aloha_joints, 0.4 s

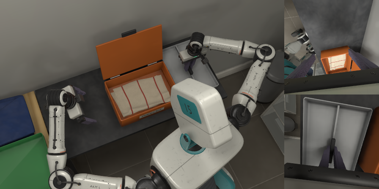R joints 108 70 -113 106 -86 81 -129, 428 -371 25, 1 0 -100, 27 96 0, 13. L joints 93 48 -68 85 110 -99 -63, 495 200 200, -2 -40 -92, 96 -27 10, 128. Torso joints 270. Base. Camera -89 434 1636, 31 -29 -91, -63 -78 4
[1.627, 0.830, -1.192, 1.492, 1.912, -1.732, -1.099, 1.00, 1.880, 1.217, -1.979, 1.854, -1.504, 1.422, -2.258, 0.11, 0.270, 0.000, 0.000, 0.000]

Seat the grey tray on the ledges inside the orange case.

[1.628, 0.830, -1.191, 1.492, 1.913, -1.733, -1.098, 1.00, 2.001, 1.277, -1.983, 1.967, -1.461, 1.521, -2.206, 0.00, 0.269, 0.000, 0.000, 0.000]
